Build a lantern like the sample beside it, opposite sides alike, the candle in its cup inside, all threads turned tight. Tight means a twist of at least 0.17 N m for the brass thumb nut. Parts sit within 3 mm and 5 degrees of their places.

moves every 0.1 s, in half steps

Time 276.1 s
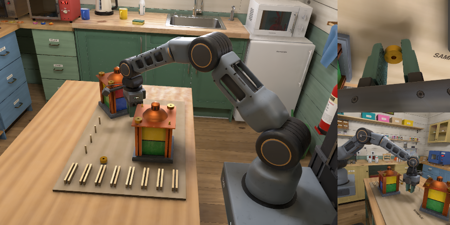C531 R475645483500600501454499589023e536563434

R511442475500426500500
R511442475500424500500
R511442475500426500500
R511442475500426500500
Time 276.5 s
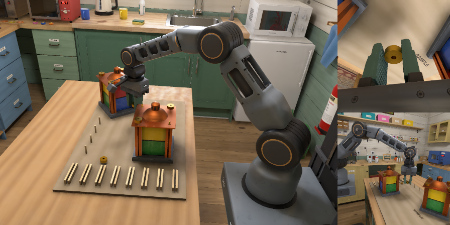C531 R477632478500600501413499550023e541554429

R512444475499426498500
R512442475499426498500
R512444473500426500500
R513452470500426500500
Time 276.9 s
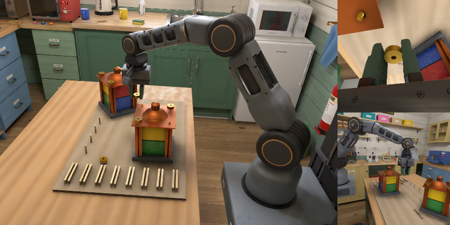C531 R480619472500600501400500496023e546548423

R518468460500424500500
R522484452500426500500
R522490454500436500500
R519490462500448500500
